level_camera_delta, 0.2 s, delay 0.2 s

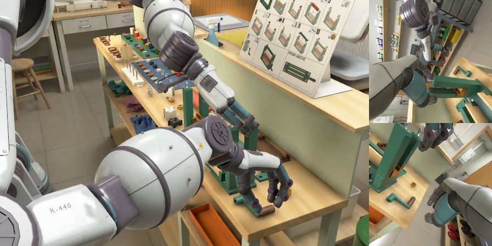R 167 579 688, 22 97 -9, 88 -15 44, 25, tips 21 35 153, 30 80 155, 5 80 154. L 132 465 864, 62 78 12, -31 10 94, 47, tips 22 -25 153, 29 -93 154, 6 -92 154. Base. Camera 672, -2 47 88, 100 4 0

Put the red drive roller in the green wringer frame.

R500500500500500500501t501500500i500500499m500500500 L493433588480477501504t499503500i500499500m500499500 B500500500
